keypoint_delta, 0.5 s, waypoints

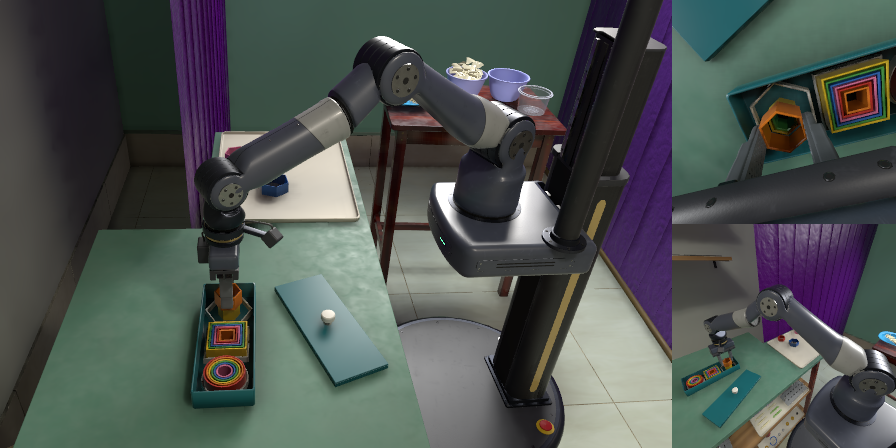R -152 697 801, 0 100 0, 11 0 -99, 41. Base. Camera 754, 3 56 83, 100 -6 0

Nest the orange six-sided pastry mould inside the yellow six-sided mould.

R500512500501500491499500508 B500500500
